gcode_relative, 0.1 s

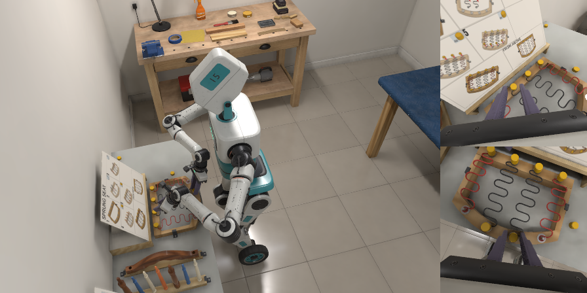R 288 69 56, 28 6 -96, 23 -97 0, 34. L 482 172 122, 52 -37 -77, -57 -82 1, 34. Base. Camera 282 1168 1568, -10 -67 -74, -98 20 -6

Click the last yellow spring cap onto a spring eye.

T1 G91 G1 X-0.3 Y-0.7 Z5.2
